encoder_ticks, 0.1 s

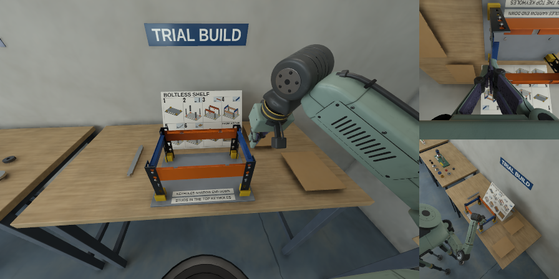R joints 96 102 -50 122 109 -96 35, 587 -176 233, 42 0 -91, 1 100 0, 0. Torso joints 618. Base. Head -4 38. Camera 242 -6 511, 79 -6 -61, -7 -100 0
3138,3204,1485,3435,3286,961,2446,0,618,0,0,2048,2001,2478

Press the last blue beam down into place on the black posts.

3138,3189,1471,3450,3272,968,2446,5,618,0,0,2048,2001,2478
